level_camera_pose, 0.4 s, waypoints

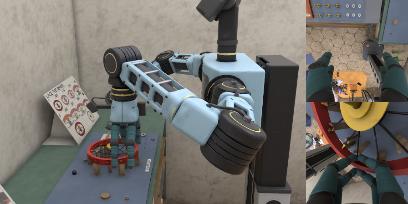R -93 596 1306, 41 87 -27, -50 47 73, 0, tips 18 -6 130, 19 8 130, -19 5 130, -19 -6 130. L -71 349 726, 0 100 0, 8 0 100, 112, tips 19 66 131, 19 -66 131, -19 -66 131, -19 66 131. Base. Camera 683, -1 30 95, 100 2 0
R477649576541587473450547573000t500500500i500500500m500500500r500500500 L482587431500600500508500600112t500500500i500500500m500500500r500500500 B500500500

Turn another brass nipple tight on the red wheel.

R476650577554569452451573548000t500514493i500476486m500478487r500521488
